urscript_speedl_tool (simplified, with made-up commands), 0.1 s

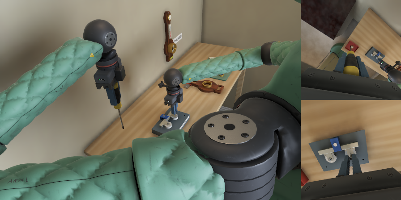R 49 771 886, 0 100 0, 55 0 84, 10. L -157 423 572, 0 100 0, 19 0 98, 29. Camera 848, -6 61 79, 99 10 0

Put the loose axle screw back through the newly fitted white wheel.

right: speedl(in_tool([0.002, -0.002, 0.019, 0.00, 0.00, 0.00]), a=5)
right: rq_move(255)
left: speedl(in_tool([0.000, 0.000, 0.000, 0.00, 0.00, 0.00]), a=5)
left: rq_move(255)
